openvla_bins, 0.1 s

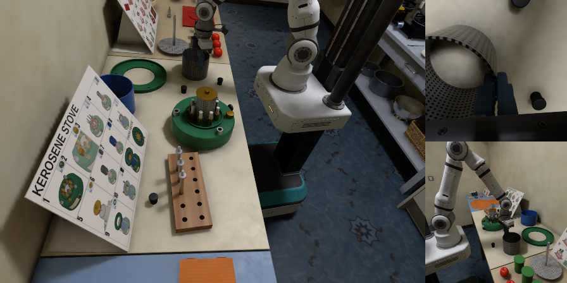R -53 -337 1155, -13 67 73, 33 73 -61, 3. Base. Camera 722, 13 -67 -73

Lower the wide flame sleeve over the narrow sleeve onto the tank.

129 124 124 128 128 128 0 128 128 128
